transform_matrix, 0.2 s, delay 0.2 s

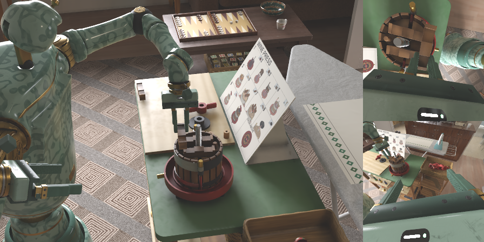R 299 -379 451, 77 50 -38, 61 -75 26, 110. L 488 127 207, 5 -30 -95, -99 -17 1, 23. Base. Camera 636 -1128 1172, -9 80 -60, 100 10 -3
right matrix: 0.158 0.614 0.773 0.299 0.434 -0.746 0.504 -0.379 0.887 0.256 -0.384 0.451; gripper: 0.110
left matrix: 0.163 -0.986 0.047 0.488 -0.937 -0.169 -0.305 0.127 0.308 0.005 -0.951 0.207; gripper: 0.023
base: 0.000 0.000 0.000

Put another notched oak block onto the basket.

right matrix: 0.156 0.615 0.773 0.298 0.434 -0.746 0.505 -0.378 0.887 0.257 -0.383 0.451
left matrix: 0.146 -0.988 0.048 0.511 -0.938 -0.153 -0.310 0.130 0.314 0.000 -0.949 0.200; gripper: 0.000
